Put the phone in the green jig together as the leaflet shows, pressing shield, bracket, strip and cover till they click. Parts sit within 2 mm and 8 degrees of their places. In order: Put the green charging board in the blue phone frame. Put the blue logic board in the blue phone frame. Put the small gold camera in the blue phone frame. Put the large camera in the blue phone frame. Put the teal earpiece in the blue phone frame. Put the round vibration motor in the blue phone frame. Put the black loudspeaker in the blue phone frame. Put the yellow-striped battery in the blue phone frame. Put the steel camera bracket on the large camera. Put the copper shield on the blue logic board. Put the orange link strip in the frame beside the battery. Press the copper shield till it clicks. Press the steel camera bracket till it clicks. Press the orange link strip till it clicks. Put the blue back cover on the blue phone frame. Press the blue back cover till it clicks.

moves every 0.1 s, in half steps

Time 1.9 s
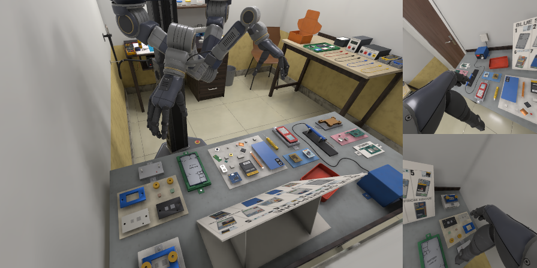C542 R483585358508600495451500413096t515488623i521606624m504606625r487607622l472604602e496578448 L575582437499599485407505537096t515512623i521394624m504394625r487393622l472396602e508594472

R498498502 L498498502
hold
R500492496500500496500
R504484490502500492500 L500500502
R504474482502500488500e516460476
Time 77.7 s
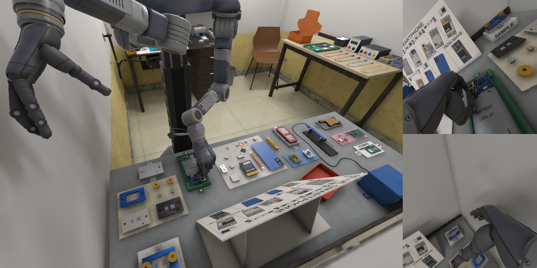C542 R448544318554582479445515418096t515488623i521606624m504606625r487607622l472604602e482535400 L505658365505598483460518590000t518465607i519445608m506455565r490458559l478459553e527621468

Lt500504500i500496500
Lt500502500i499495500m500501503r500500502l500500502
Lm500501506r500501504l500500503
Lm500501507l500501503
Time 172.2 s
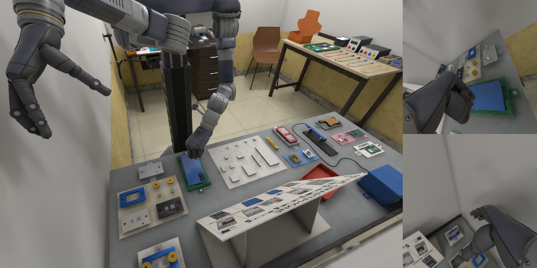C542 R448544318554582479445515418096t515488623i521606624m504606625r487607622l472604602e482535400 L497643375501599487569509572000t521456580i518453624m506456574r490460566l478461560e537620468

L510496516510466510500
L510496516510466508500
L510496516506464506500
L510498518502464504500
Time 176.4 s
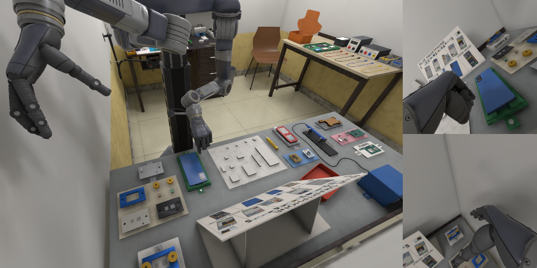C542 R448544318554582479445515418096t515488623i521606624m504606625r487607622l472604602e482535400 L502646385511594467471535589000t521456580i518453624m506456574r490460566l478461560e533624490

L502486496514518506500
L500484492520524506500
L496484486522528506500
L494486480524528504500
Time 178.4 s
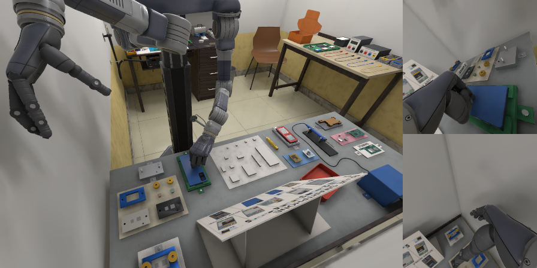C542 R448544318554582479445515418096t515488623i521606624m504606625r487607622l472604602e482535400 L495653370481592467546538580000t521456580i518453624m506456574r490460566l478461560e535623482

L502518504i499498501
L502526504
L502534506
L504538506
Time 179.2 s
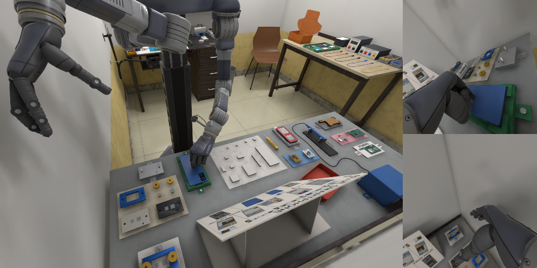C542 R448543319554582479445515418096t515488623i521606624m504606625r487607622l472604602e482535400 L496653371480591465545540579000t521456580i517451625m506456574r490460566l478461560e535623483

L500514498i500501500
L500504498
L500492500
L500474500
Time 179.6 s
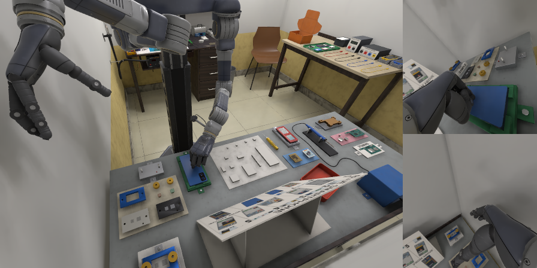C542 R448544318554582479445515418096t515488623i521606624m504606625r487607622l472604602e482535400 L496652370481593468546537580000t521456580i517453624m506456574r490460566l478461560e535624482

L498460502
L498462504
L498474504
L500488502
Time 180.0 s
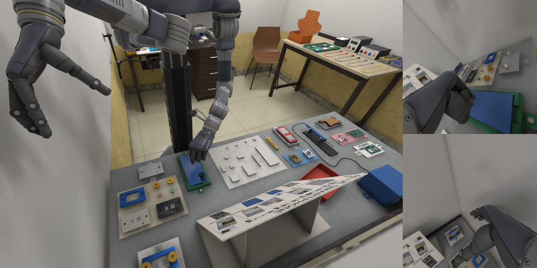C542 R448544318554582479445515418096t515488623i521606624m504606625r487607622l472604602e482535400 L495646370481593467546537580000t521456580i517453624m506456574r490460566l478461560e535623481

hold
hold
L502472510
L506446520
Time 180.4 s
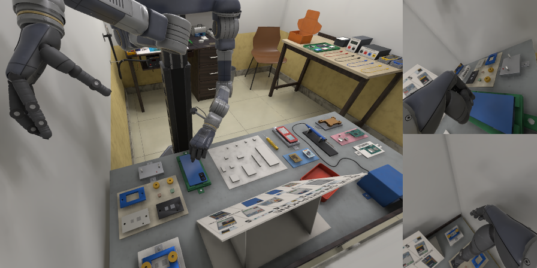C542 R448544318554582479445515418096t515488623i521606624m504606625r487607622l472604602e482535400 L496641371481593467546538580000t521456580i517453624m506456574r490460566l478461560e535623481

L508440528
L508446532
L512454540
L515460548
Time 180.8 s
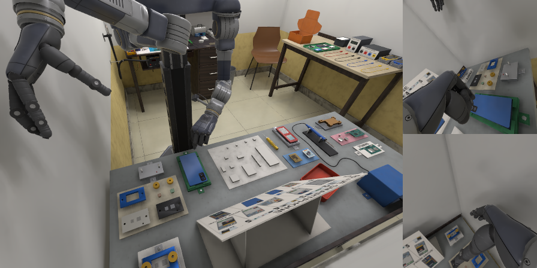C542 R448544318554582479445515418096t515488623i521606624m504606625r487607622l472604602e482535400 L498630379481593467546538580000t521456580i517453624m506456574r490460566l478461560e534624484

L515462552
L513464548
L508478530
hold
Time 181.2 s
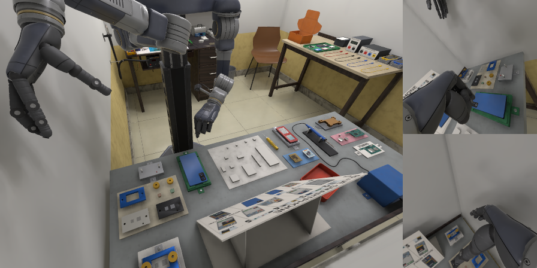C542 R448544318554582479445515418096t515488623i521606624m504606625r487607622l472604602e482535400 L500624387481593467546538580000t521456580i517453624m506456574r490460566l478461560e532624490

hold
hold
hold
hold
L498498504
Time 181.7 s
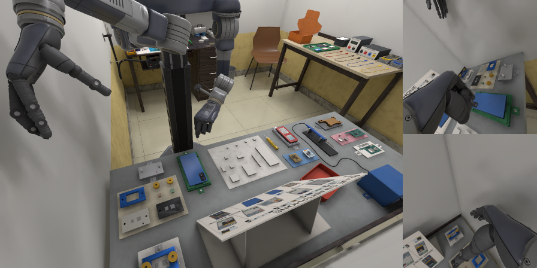C542 R448544318554582479445515418096t515488623i521606624m504606625r487607622l472604602e482535400 L500624387481593468546537581000t521456580i517453624m506456574r490460566l478461560e532624490

hold
L498500502
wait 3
Lt500500502i499496501
Lt499502517i498482504m500499510r500501505l500500501
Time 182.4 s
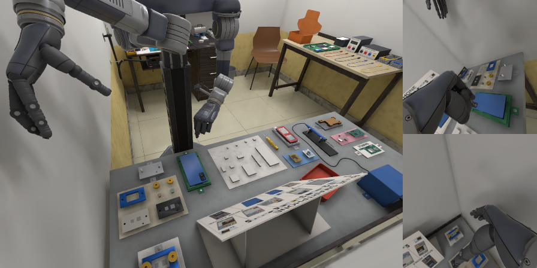C542 R448544318554582479445515418096t515488623i521606624m504606625r487607622l472604602e482535400 L500624387481593468546537580000t521456580i517453624m506456574r490460566l478461560e532624490

Lt496518538i498464504m499487533r499500523l501503514
Lt494546541i502452501m498457548r498475549l499490539
Lt495550527i503460498m498443539r497439549l495457547
Lt498538508i504472496m499449518r499440531l493434528
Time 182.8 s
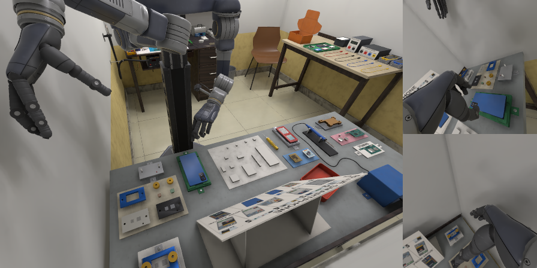C542 R448544318554582479445515418096t515488623i521606624m504606625r487607622l472604602e482535400 L500624387481593468546537580042t517482622i517417629m504434617r489452604l477462587e532624490

Lt499519498i503484496m500474503l496448507
Lt500508498m500490499r500483499l499474495
Lm500497500r500492499l501492497
Li501497499m500498500r499494499l500495497
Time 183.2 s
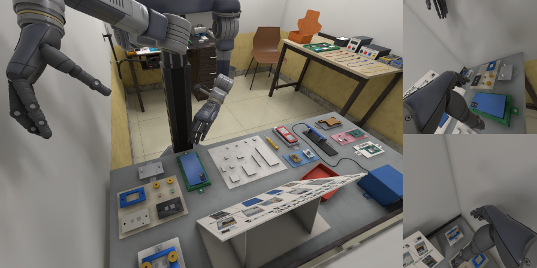C542 R448544318554582479445515418096t515488623i521606624m504606625r487607622l472604602e482535400 L500624387481593468546537580096t515512623i520397625m504395625r488396622l472400604e532624490

Ll500496498
hold
hold
hold
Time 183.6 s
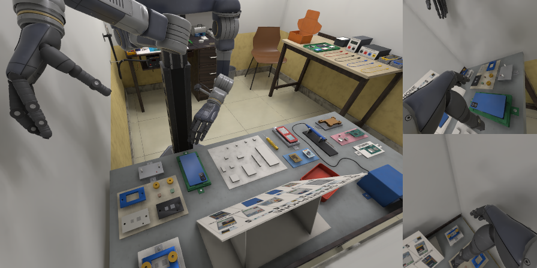C542 R448544318554582479445515418096t515488623i521606624m504606625r487607622l472604602e482535400 L500624387481593468546537580096t515512623i521396625m504394625r487393621l472396602e532624490

hold
hold
hold
hold
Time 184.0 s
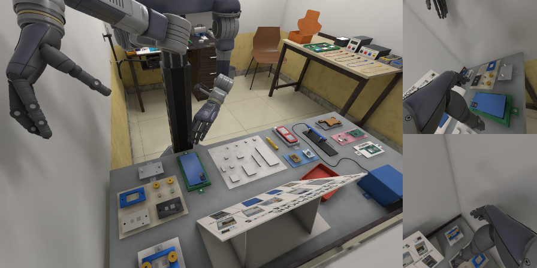C542 R448544318554582479445515418096t515488623i521606624m504606625r487607622l472604602e482535400 L500624387481593468546537580096t515512623i521396625m504394625r487393621l472396602e532624490

hold
hold
hold
hold
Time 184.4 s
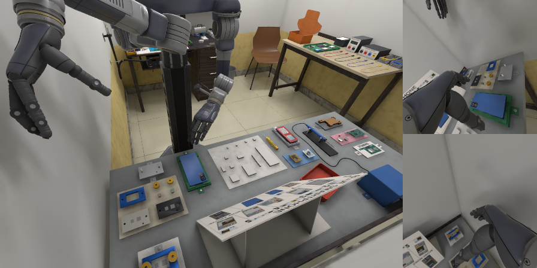C542 R448544318554582479445515418096t515488623i521606624m504606625r487607622l472604602e482535400 L500624387481593468546537580096t515512623i521396625m504394625r487393621l472396602e532624490

done
